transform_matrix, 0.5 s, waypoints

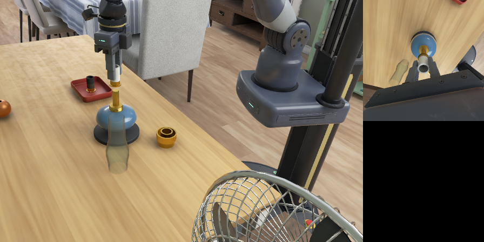R 614 109 961, -1 0 -100, -49 -87 0, 26. Base. Camera 647 926 1346, -23 -81 -55, -97 22 8
matrix: 0.874 -0.485 -0.007 0.614 -0.485 -0.874 -0.002 0.109 -0.005 0.005 -1.000 0.961; gripper: 0.026
base: 0.000 0.000 0.000

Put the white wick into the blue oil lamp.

matrix: 0.874 -0.485 -0.002 0.614 -0.485 -0.874 -0.001 0.108 -0.002 0.002 -1.000 0.950; gripper: 0.022
